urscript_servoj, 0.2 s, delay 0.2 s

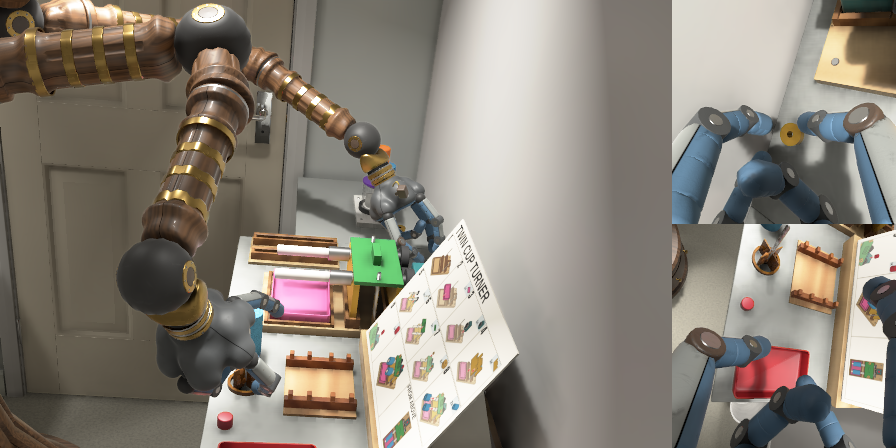R joints -14 103 110 115 -80 -99 -70, 593 -414 174, 29 50 -82, 86 -50 0, 45, tips 0 -32 179, 109 0 179, 0 32 179, 26 0 113. L joints 40 83 -110 70 -86 27 -96, 956 233 51, 55 -37 -75, -56 -83 0, 46, tips 0 32 179, 30 0 179, 0 -33 179, 26 0 114. Torso joints 359. Base. Camera 645 -1269 826, 6 90 -43, 100 -3 9
servoj([-0.2418, 1.7921, 1.9280, 2.0034, -1.4040, -1.7306, -1.2143]) # right
rq_move(197) # right
set_thumb([0.000, -0.032, 0.179]) # right
set_index([0.109, 0.000, 0.179]) # right
set_middle([0.000, 0.032, 0.179]) # right
set_ring([0.026, 0.000, 0.113]) # right
servoj([0.7038, 1.4464, -1.9225, 1.2182, -1.5009, 0.4681, -1.6767]) # left
rq_move(195) # left
set_thumb([0.000, 0.032, 0.179]) # left
set_index([0.030, 0.000, 0.179]) # left
set_middle([0.000, -0.033, 0.179]) # left
set_ring([0.026, 0.000, 0.114]) # left
set_torso([0.359])
set_base([0.000, 0.000, 0.0000])

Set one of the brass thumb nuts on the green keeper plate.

servoj([-0.2416, 1.7922, 1.9282, 2.0038, -1.4042, -1.7312, -1.2152]) # right
rq_move(196) # right
servoj([0.6587, 1.3857, -1.9128, 1.1257, -1.4854, 0.4545, -1.7397]) # left
set_base([0.000, 0.000, -0.0003])
